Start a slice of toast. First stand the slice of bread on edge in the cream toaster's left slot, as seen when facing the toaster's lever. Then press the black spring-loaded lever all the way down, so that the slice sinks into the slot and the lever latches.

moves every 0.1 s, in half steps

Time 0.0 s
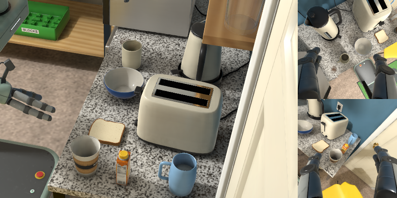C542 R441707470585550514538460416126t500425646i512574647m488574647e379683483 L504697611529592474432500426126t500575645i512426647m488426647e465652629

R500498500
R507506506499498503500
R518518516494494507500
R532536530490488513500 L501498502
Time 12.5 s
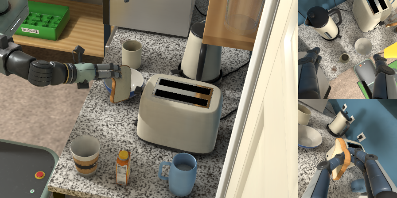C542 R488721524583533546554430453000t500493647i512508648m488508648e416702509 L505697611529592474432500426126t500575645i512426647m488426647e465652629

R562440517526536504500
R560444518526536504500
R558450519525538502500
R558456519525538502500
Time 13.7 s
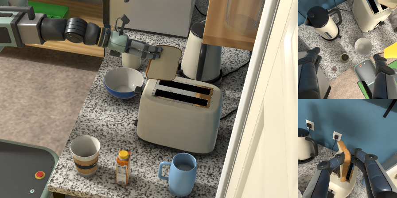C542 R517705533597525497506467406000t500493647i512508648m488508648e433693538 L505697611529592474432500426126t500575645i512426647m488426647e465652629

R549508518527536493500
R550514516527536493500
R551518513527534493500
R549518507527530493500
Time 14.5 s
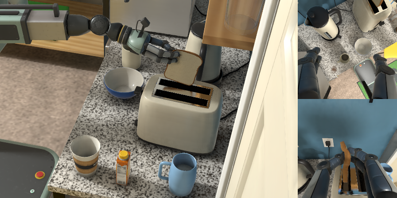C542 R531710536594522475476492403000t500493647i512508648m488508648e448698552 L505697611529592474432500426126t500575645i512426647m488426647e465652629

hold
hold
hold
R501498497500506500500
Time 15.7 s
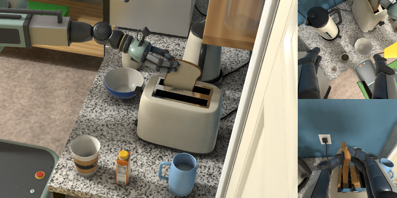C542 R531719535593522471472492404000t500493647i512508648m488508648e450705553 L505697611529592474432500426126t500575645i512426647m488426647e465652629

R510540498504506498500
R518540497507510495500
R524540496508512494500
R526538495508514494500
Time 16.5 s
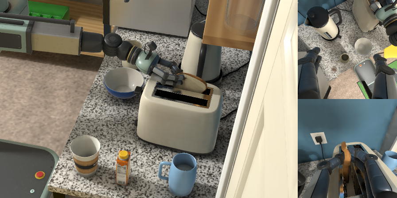C542 R537730534590521463462500408000t500493647i512508648m488508648e457715556 L505697611529592474432500426126t500575645i512426647m488426647e465652629

hold
hold
Rt500499499i500501499m500501499
Rt500488499i500511499m500511499
Rt500481499i500517499m500517499
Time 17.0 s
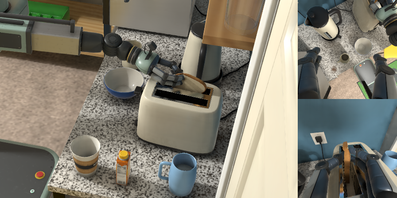C542 R537730534590521463462500408008t500487646i512512647m488512647e457715556 L505697611529592474432500426126t500575645i512426647m488426647e465652629

Rt500482499i500516499m500517499
Ri500511500
Rt500496500i500505500m500505500
hold
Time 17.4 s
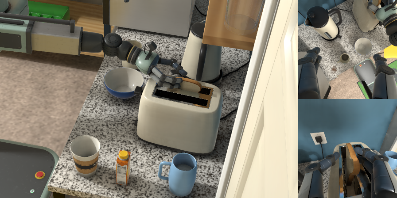C542 R537730534590521463462500408035t500473645i512525647m488526647e457715556 L505697611529592474432500426126t500575645i512426647m488426647e465652629

R496498502
R483494507
R464488513
R440480521501502502500
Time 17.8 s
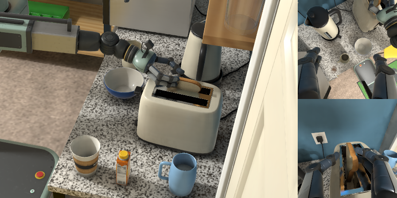C542 R535730535590521463462500408036t500473646i512526647m488526647e455715557 L505697611529592474432500426126t500575645i512426647m488426647e465652629

R421478525502502506500
R411490512509504516500
R410508493514506527500
R413522479518506536500
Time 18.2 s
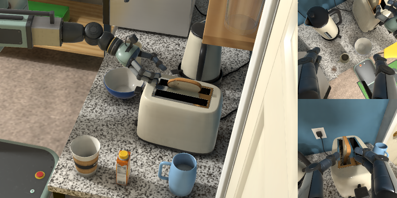C542 R518729536587532462459501409036t500473646i512526647m488526647e442709559 L505697611529592474432500426126t500575645i512426647m488426647e465652629

R415528473519506540500
R420534475520506542500
R427538477519506540500
R439536480517506534500
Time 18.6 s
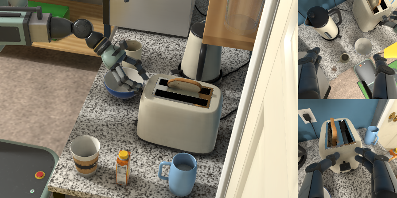C542 R505735532575555464456501410036t500473646i512526647m488526647e434703555 L505697611529592474432500426126t500575645i512426647m488426647e465652629

R454530483512504528500
R471518488508502518500
R487508495
hold
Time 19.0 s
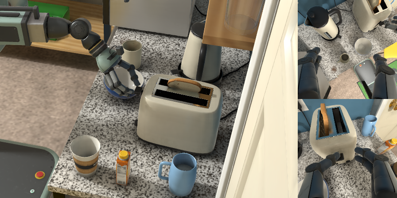C542 R500739530568564465455500411036t500473646i512526647m488526647e433701552 L505697611529592474432500426126t500575645i512426647m488426647e465652629

hold
hold
R500516500
R500534500
R500552500
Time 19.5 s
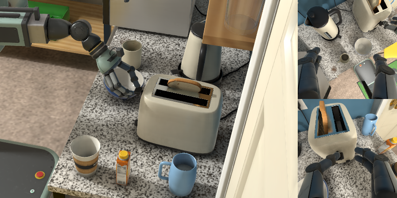C542 R500742530568564465455500411036t500473646i512526647m488526647e433703552 L505697611529592474432500426126t500575645i512426647m488426647e465652629

R500558500
R500562500
R500562500
R499562498
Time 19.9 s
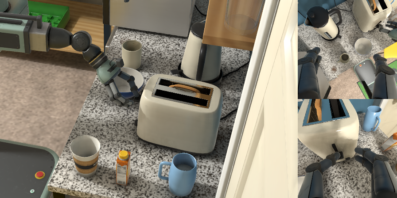C542 R500752530568564465455500411035t500473645i512526647m488526647e433711552 L504697611529592474432500426126t500575645i512426647m488426647e465652629

R499556498t500499500
R500548500
R500536500
R500520500
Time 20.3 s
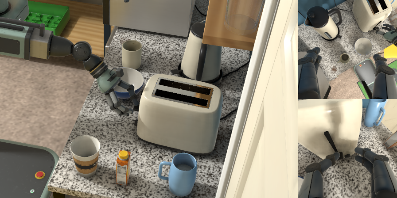C542 R500761530568564465455500411036t500473646i512526647m488526647e433718552 L505697611529592474432500426126t500575645i512426647m488426647e465652629

R498508501
hold
hold
R494488501
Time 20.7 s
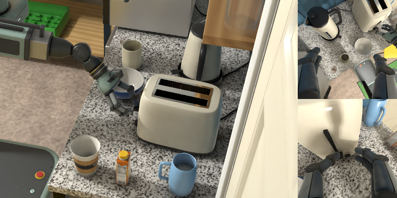C542 R500761530569564465455501411036t500473645i512526647m488526647e433719552 L504697611529592474432500426126t500575645i512426647m488426647e465652629

R488466503500500504500t500493501i500506500m500506500
R476438506501500508500t500479500i500518500m500518500
R463418509505500513500t500470500i500529500m500529500
R447406514510500519500t500464499i500535500m500535500
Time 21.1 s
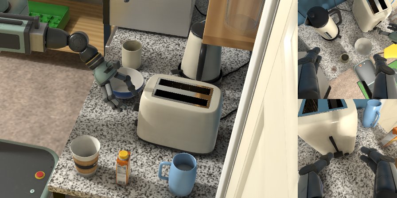C542 R495751531565568467454500411079t500450646i512546647m488546648e431711552 L505697611529592474432500426126t500575645i512426647m488426647e465652629

R440402517513500525500t500470499i500530500m500530500
R440404517514500527500
R444412517513500525500t500492500i500512499m500512499
R455428513510500519500t500497500
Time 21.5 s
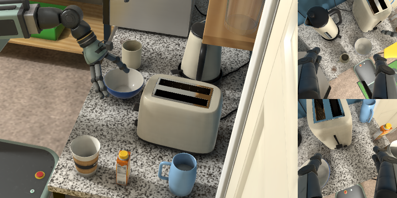C542 R486737534556578472454500411126t500426645i512571647m488571647e427693552 L505697611529592474432500426126t500575645i512426647m488426647e465652629

R465444509509500516500
R480466504
hold
hold
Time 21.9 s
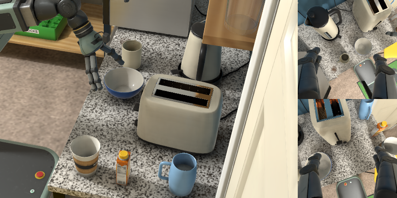C542 R481730535550583475454500411126t500425645i512574647m488575647e426685552 L505697611529592474432500426126t500575645i512426647m488426647e465652629

hold
hold
hold
hold
